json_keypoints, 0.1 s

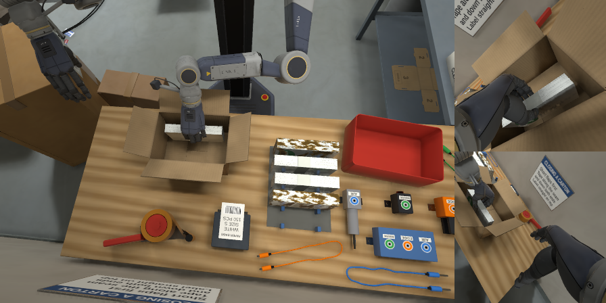R 404 -416 326, 0 0 -100, 90 43 0, 96, tips 15 -12 123, 21 106 124, 4 106 125, -13 107 122, -28 104 102. L 464 -120 125, -16 0 -99, -99 3 16, 25, tips 15 -26 124, 20 -66 125, 4 -67 125, -12 -66 121, -28 -65 110. Base. Camera 811 64 926, -32 -7 -94, -6 100 -5
{"right": {"points": [404.4, -416.1, 445.9, 351.6, -440.9, 326.1, 456.6, -391.5, 325.8], "thumb": [14.9, -12.0, 123.1], "index": [21.1, 105.7, 124.2], "middle": [4.0, 106.3, 125.3], "ring": [-12.5, 106.7, 121.6], "little": [-28.2, 104.4, 102.2]}, "left": {"points": [482.6, -120.4, 243.5, 441.6, -119.3, 128.5, 486.3, -120.7, 121.4], "thumb": [14.6, -26.2, 124.0], "index": [20.4, -66.4, 124.9], "middle": [3.8, -66.6, 124.5], "ring": [-12.2, -66.3, 121.1], "little": [-27.8, -64.8, 109.6]}, "base": [0.0, 0.0, 0.000]}

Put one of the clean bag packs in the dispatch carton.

{"right": {"points": [404.6, -416.2, 445.8, 351.8, -441.0, 326.0, 456.8, -391.6, 325.7]}, "left": {"points": [482.3, -120.7, 244.0, 448.1, -119.9, 127.9, 479.6, -120.9, 123.0], "thumb": [15.6, -26.2, 124.0], "index": [20.4, -65.4, 124.9], "middle": [3.8, -65.6, 124.5], "ring": [-12.2, -65.3, 121.1], "little": [-27.7, -64.7, 109.6]}}
